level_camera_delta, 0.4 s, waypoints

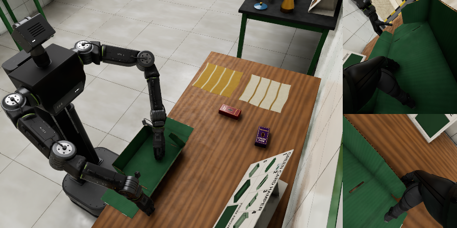R -217 1235 542, -36 91 22, 84 41 -35, 81, tips 13 -10 103, 18 90 104, 4 90 105, -10 90 102, -24 88 86. L -159 1260 847, 0 100 0, 3 0 100, 81, tips 12 11 103, 18 -89 104, 3 -90 105, -10 -90 102, -23 -87 86. Base. Camera 2075, -5 75 66, 100 7 0

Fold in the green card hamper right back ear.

R465484507504492499500t500500500i500500500m500500500r500500500l499501500 L500506500503500500500i500500500m498498500r500500500l500499499
